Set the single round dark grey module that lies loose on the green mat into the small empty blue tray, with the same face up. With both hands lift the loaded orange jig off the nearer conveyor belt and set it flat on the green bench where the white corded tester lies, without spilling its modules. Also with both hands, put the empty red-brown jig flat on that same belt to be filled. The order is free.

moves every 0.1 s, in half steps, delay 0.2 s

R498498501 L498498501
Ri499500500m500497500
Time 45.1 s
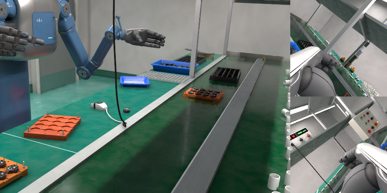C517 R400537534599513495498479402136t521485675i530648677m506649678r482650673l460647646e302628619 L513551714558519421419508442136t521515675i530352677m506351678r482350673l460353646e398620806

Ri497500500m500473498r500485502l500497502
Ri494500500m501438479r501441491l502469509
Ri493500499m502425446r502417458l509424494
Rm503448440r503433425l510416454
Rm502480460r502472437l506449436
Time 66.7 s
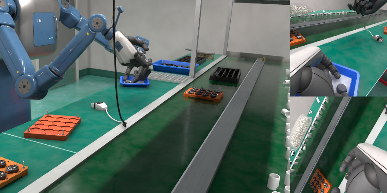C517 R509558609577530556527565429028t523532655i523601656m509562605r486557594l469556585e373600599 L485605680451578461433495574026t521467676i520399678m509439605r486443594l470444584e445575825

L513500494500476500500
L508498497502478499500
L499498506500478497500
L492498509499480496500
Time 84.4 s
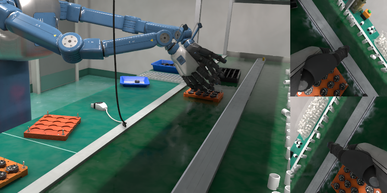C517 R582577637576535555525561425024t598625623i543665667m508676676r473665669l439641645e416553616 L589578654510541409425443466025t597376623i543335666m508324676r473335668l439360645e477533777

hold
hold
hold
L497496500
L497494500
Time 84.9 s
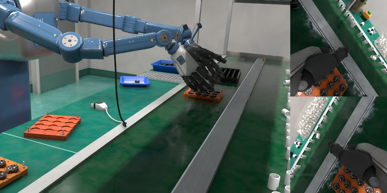C517 R582577636576536554525561425024t598625623i543665667m508676676r473665669l439641645e416553616 L589578654511541410425443465025t597376623i543335666m508324676r473335668l439360645e477533777

hold
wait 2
R496506501 L497506502
R494518502e503494508 L497518505
R494536505500498500500e504494505 L496534511
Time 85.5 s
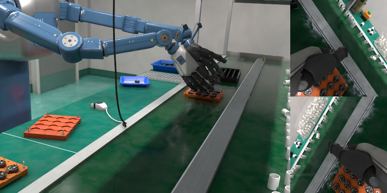C517 R582577636576536554525561425024t598625623i543665667m508676676r473665669l439641645e416553616 L589577654511541410425443465025t597376623i543335666m508324676r473335668l439360645e477533776

R492542503e502502506 L496540511499498498500
R491540502e503508513 L496538508
R494530502 L494530502
R496520501 L496520501
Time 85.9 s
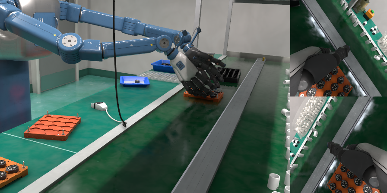C517 R581585637576536555526561425024t598625623i543665667m508676676r473665669l439641645e415554615 L589585656511541409425443465025t597376623i543335666m508324676r473335668l439360645e476536777

R496514501 L496516501
R496508498 L496514498
Lr497497499
Rr498501499 Ll497497499
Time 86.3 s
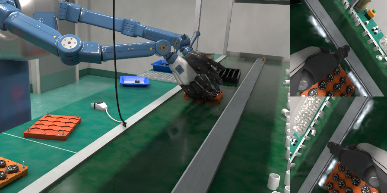C517 R581588638576536555526560425024t598625623i543665667m508676676r474665669l440640645e414556616 L589588656512541410425444465025t597376623i543335666m508324676r475337669l441362646e476539777

Rl498501500 Lr496496498
L497510500
R500502503r497503499 L495508497r495495498l497496498
R502500509e511486514 L491502489l496496498
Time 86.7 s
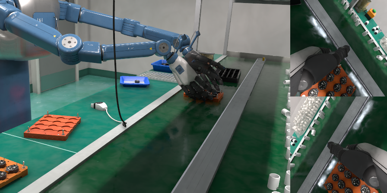C517 R581589638576536555526560424024t598625623i543665667m508676676r474664669l440639646e415556616 L589588656512542410425445464025t597376623i543335666m508324676r475337669l441362646e476538777

R505500519r497503498l498502499e512480516 L488498479r494494498l496496498
R510502528l498501499e516474523 L484500470r495496498
R510502533e516472530 L480504465
R509502531e517476535 L479506463
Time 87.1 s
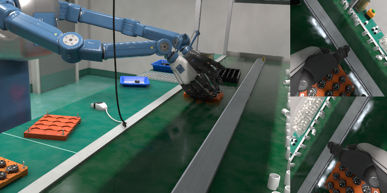C517 R582588640576537554525560424024t598625623i543665666m508676676r473666668l439641646e416554617 L588587654512543410425445463025t597376623i543335666m508324676r473332668l438358645e476538776

R507502528r497499501e513482533 L483506472r496502500l499501500
Rr497497502l498497501e509488524 L487506477r496505502l500503501
R502500516r497495503 L489502483r497508503l500506502
R501494514r498493504l499494502e506492511 L489498483r497509504l501506503
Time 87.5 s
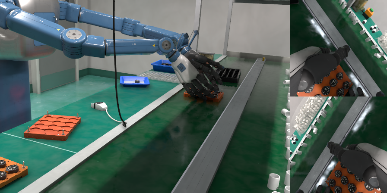C517 R583588643575539553524558422024t598625623i543665666m508676676r473670665l439645644e418549620 L587587650513544411424446463025t597376623i543335666m508324676r472327665l437354643e476537774

R501486514r498492504l500493503e503488508 L489490483r497510505l501507503
R500476516r498491504l500492503e505488506 L488480484r497511505l502508504
R498470517r499490505e505486506 L488472484r498512506
R496464518r501489505l502491504e506484508 L486466483r500513506l503509504
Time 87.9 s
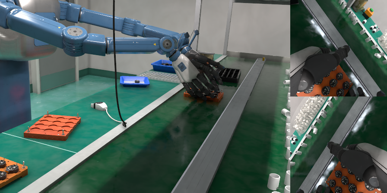C517 R584588643575540552524558422024t598625623i543665666m508676676r471671666l437644643e419546619 L587587650513544411424447462025t597376623i543335666m508324676r471328665l437355643e476537774

R498468520r502489505l502491504e508484514 L485470481r502514506l504509504
R499478518r503488506l503490505 Lr502515507l504510505
Rr504487506 Lr503515507l504509505
Rr504487506l503490505 L488490479r502516507l504509504
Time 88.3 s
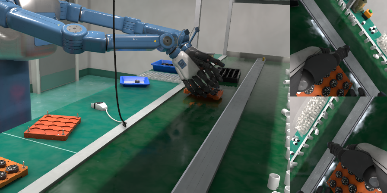C517 R584583643575539553524558422024t598625623i543665666m508676676r470670666l437643643e419542616 L587583651513544411425446462025t597376623i543335666m508324676r470330666l438358644e477535775

Rr503487505l502490505 L487490477r502516506l504509504
Rr503486505l502489504 Lr502516506
Rl502489504 Lr502516506
Rr502487505
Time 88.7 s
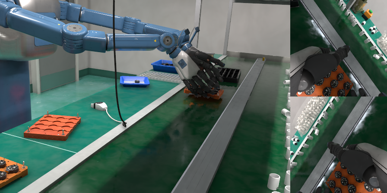C517 R584584642575540553524558422024t598625623i543665666m508676676r472668667l439642645e419542615 L587583651513545411425446462025t597376623i543335666m508324676r472332667l439360645e477535775

Lr501516506
R499488524 L483488475
R492482522 L475482471l502507503
R481472518r501488505 L462472469r501516507
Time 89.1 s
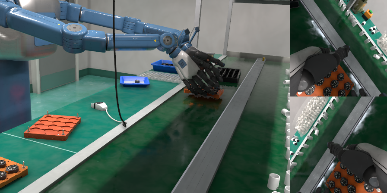C517 R584584642575540553524558422024t598625623i543665666m508676676r473666668l439640646e419542615 L587583651513545412425447462025t597376623i543335666m508324676r473333667l440360646e477535775

R462460513l501492503 L446460464
R445454508 L429452459r500517507e501494507
R427456501 L410454454e500492513
R415462499 L395460451e498496517
